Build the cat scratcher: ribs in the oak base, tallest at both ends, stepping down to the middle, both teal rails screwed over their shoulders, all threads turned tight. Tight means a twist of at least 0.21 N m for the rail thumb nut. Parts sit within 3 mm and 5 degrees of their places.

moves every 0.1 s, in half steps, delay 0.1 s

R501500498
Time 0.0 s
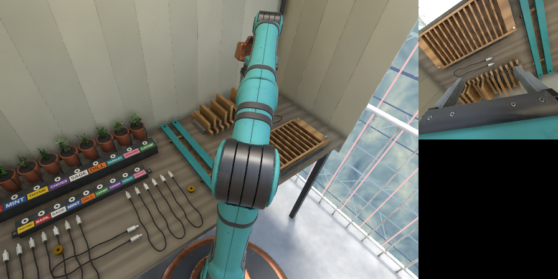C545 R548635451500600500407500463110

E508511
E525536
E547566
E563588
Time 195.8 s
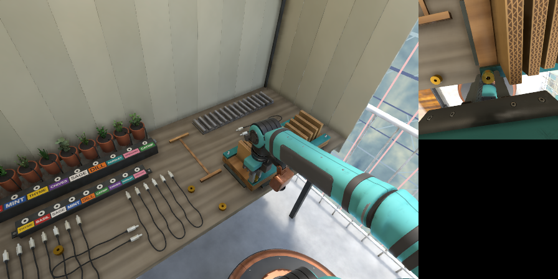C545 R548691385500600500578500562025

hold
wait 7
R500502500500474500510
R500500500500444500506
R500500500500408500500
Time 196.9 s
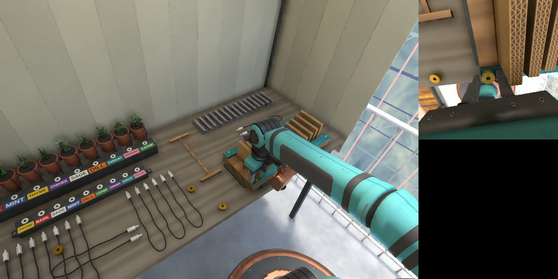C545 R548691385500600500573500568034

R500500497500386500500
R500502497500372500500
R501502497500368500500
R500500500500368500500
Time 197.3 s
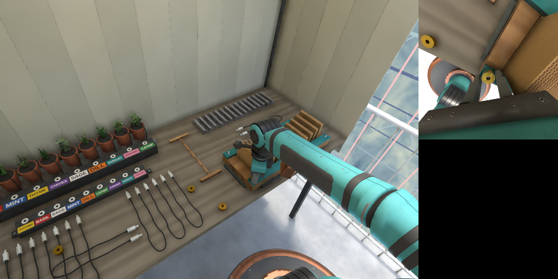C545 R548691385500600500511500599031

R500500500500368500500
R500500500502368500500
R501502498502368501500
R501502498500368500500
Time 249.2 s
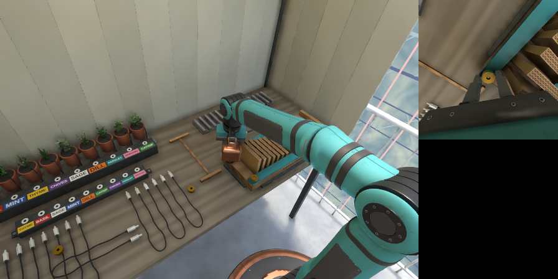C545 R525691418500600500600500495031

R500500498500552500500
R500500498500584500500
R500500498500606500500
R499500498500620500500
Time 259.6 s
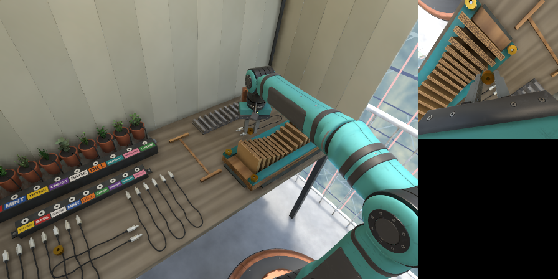C545 R547669426500600500400500492026

R589492570500456500500
R589492569502456498500
R587492570502456499500
R587492569501456498500
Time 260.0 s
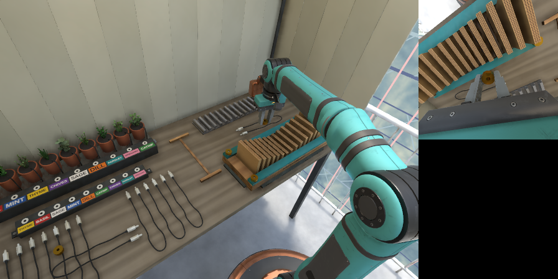C545 R563667439500600500406500465026

R588492569500456500500
R589492569501456498500
R588492568501456498500
R586492569501454498500
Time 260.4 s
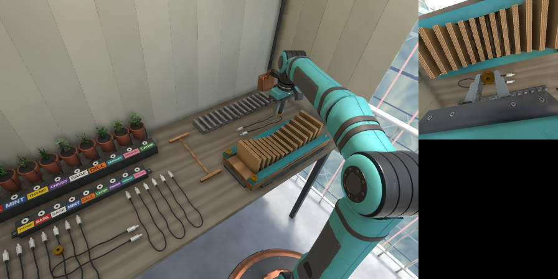C545 R578665452500600500420500441026

R586492568500454500500
R586492569500456500500
R587494569500456500500
R587500569502456499500
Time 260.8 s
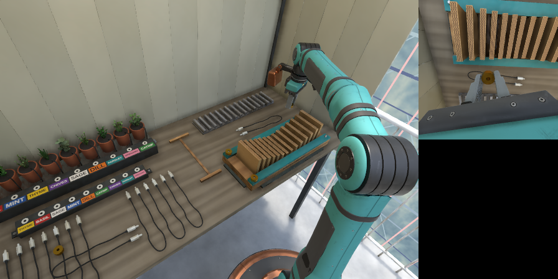C545 R594664465499600500440499420026

R585510568500456497500
R577530561501460497500
R564548550500466500500
R542564532500480500500
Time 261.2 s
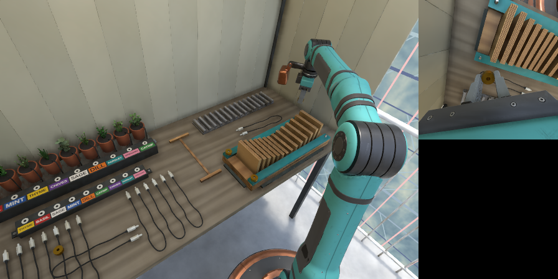C545 R609667477500600500463500407026

R520568514500490500500
R505558503
R499538498
R497518497
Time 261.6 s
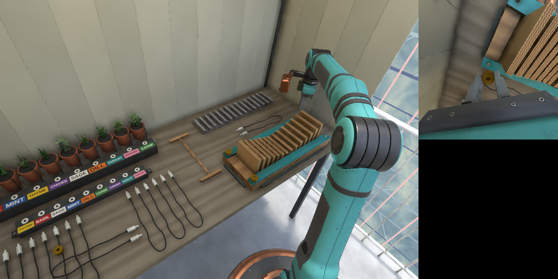C545 R613678480500600500469499405026

hold
hold
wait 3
R503512497
R507524496
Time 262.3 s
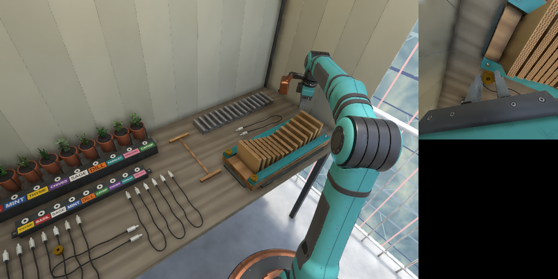C545 R613679480500600500469500405026

R509536495
R506540494
R503536497
R499530498
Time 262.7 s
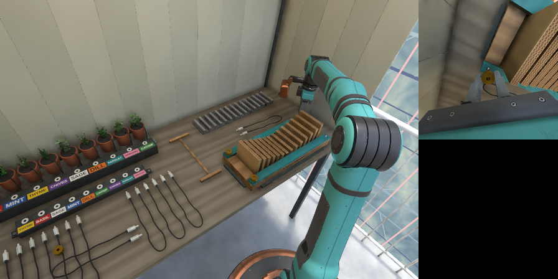C545 R614685480500600500469500405026

R499520498
R499514498502500499500
R499512498
R499510498
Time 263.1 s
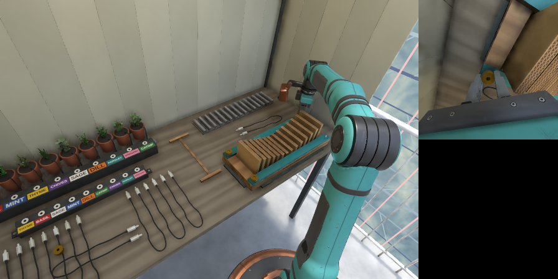C545 R614689480500600500469500405026

R499512498
R499510498
hold
hold
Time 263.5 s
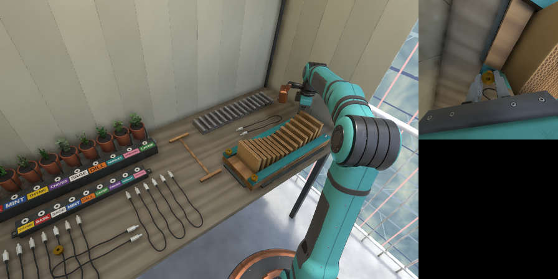C545 R614691480500600500469500405026

hold
hold
hold
hold
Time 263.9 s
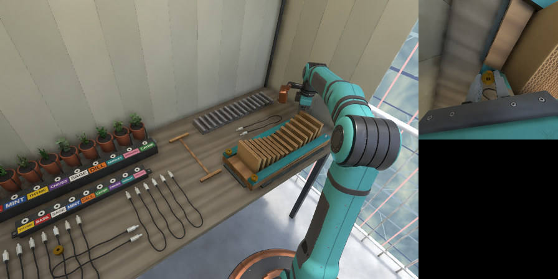C545 R614691480500600500469500405025

hold
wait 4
R499502498500524500500
R499502498500552500500
R500502500500584500500
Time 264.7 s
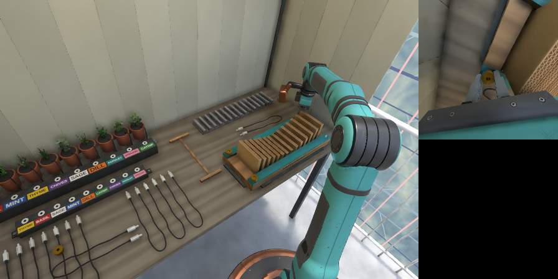C545 R614691480500600500466500406025

R500502500500606500500
R502502499500618500500
R501502499500622500500
R501502498500624500500
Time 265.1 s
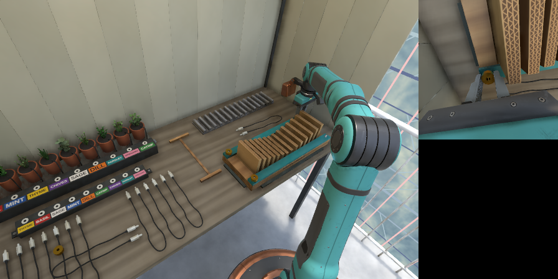C545 R614691480500600500414500449025

R501502498500624500500
R500502498500624500500
R500502498500624500500
R502502500500624500500
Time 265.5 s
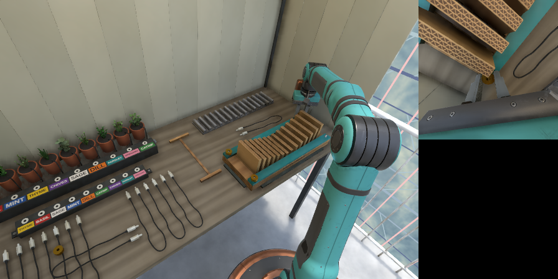C545 R614691480500600500403500524025

R502502499500622500500
R502502499500622500500
R501502499500622500500
R501502498500624500500
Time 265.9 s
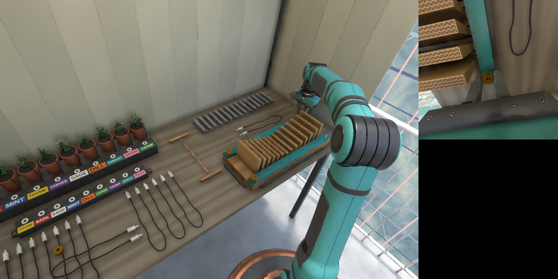C545 R614691480500600500447500585025

R501502498500624500500
R501502498500624500500
R500502498500618500500
R502502498500594500500
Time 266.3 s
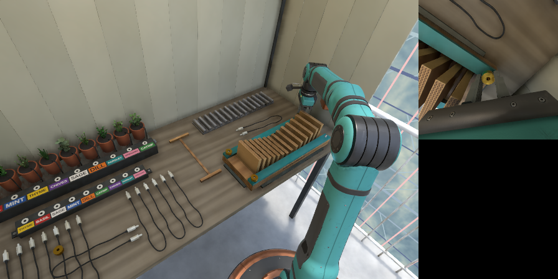C545 R614692480500600500521500598025

R501502497500568500500
R502502499500548500500
R502502499500542500500
R502502499500540500500
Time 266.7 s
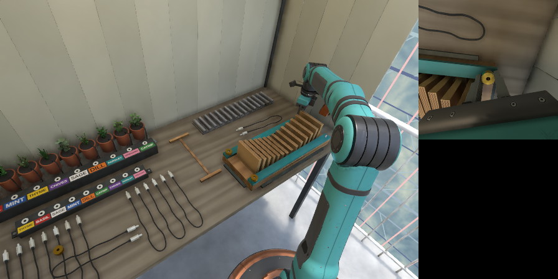C545 R614692480500600500557500582025

R502502499500546500500
R501502499500570500500
R501502499500594500500
R501502498500600500500
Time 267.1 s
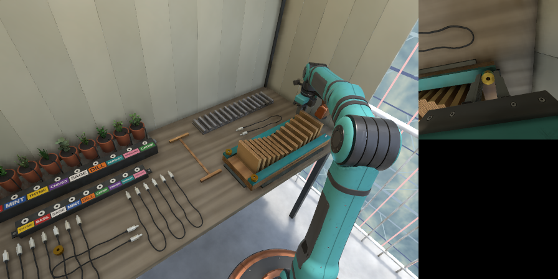C545 R614692479500600500584500554025

R501502498500586500500
R501502498500554500500
R500502498500526500500
hold
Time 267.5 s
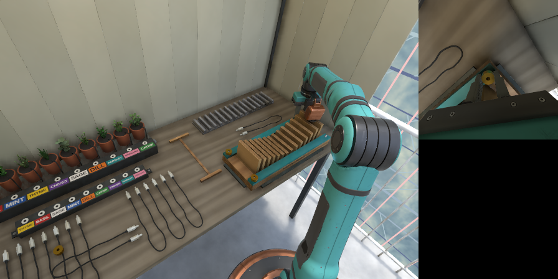C545 R614692479500600500600500510025

hold
hold
R500500498
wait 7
R500500498500474500510
R500502500500444500506
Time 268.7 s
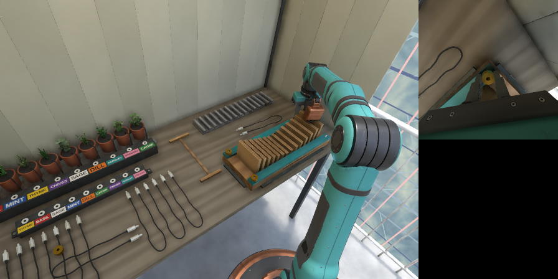C545 R614692479500600500600500509027

R500502500500408500500
R500500500500386498500
R499498497501374498500
R499498497500368500500
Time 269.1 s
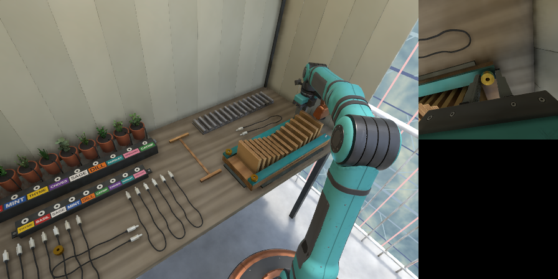C545 R614692480500600500579500562031

R500500497500368500500
R499500498500368500500
R499500498502368499500
R498500498502368500500
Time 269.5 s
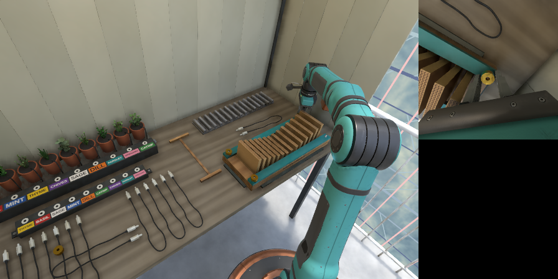C545 R614692480500600500508500600031

R500500498500368500500
R499498498500368500500
R499498497500366500500
R500498497502366501500
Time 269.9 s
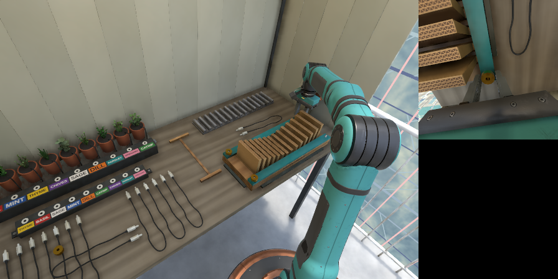C545 R614692480500600500432500573031

R500500497500368500500
R501500497500368500500
R499500498500368500500
R500500498502368500500
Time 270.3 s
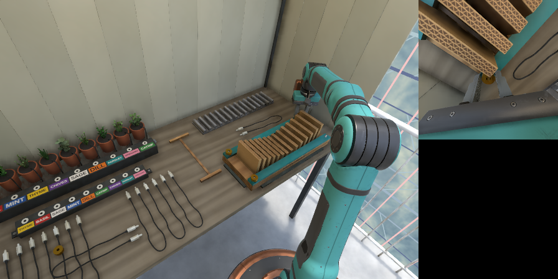C545 R614691480500600500400500498031

R498498498502368500500
R499498497500368500500
R499498497500368500500
R501500499500368500500
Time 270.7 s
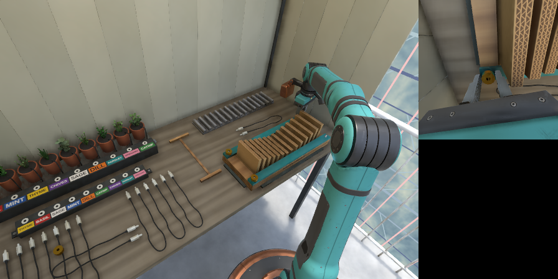C545 R614691480500600500434500425031

R500500497500368500500
R499500498498368501500
R498498498498366500500
R500498498500370500500
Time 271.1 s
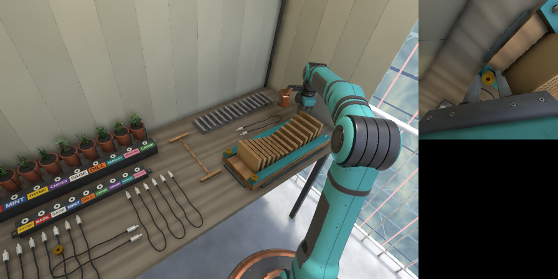C545 R614691480500600500511500401031

R500500498500384500500
R499500497500406500500
R498500499500440500500
hold
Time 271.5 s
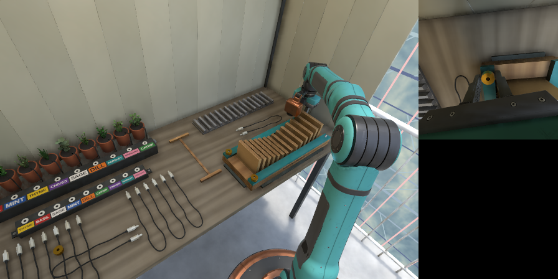C545 R614691480500600500572500431031

hold
hold
R499500498500526500469
R499500498500556500500
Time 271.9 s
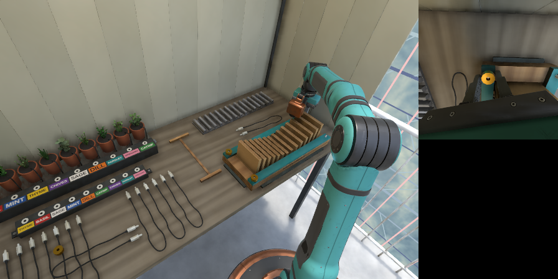C545 R614691480500600500576500435031

R500500497500592500500
R500500497500614500500
R499500497500628500500
R499500497500632500500
